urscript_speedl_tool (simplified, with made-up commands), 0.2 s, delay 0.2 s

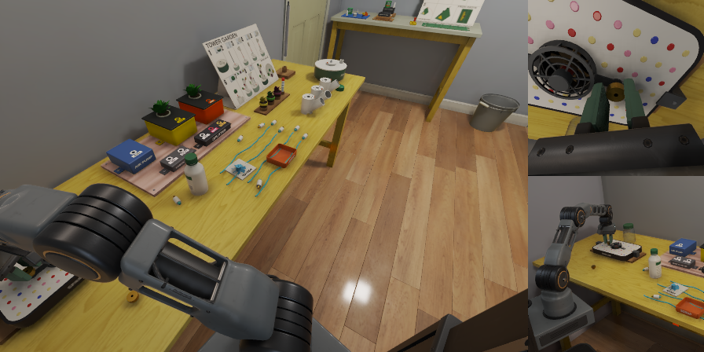R -536 519 241, -1 100 0, 0 0 -100, 22. Base. Camera 588, 0 69 72, 100 0 0

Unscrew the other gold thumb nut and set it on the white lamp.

speedl(in_tool([0.000, 0.000, 0.000, 0.02, -0.02, -2.23]), a=5)
rq_move(206)
set_base([0.000, 0.000, 0.00])
